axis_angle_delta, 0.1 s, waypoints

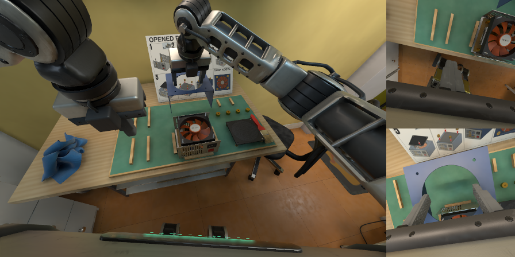R 539 41 204, 39 10 -92, 24 -97 0, 83. L 289 154 227, 16 4 -99, 24 -97 0, 0. Base. Head 3 51. Camera 116 4 457, 62 3 -78, 5 -100 0

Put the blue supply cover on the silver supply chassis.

right position: -2.6 -0.6 0.5; rotation: -0.46 0.89 0.01 0.9; gripper: 8.6
left position: 0.1 -0.1 -0.1; gripper: 0.0
base: 0.0 0.0 0.0
head: -0.8 -0.2
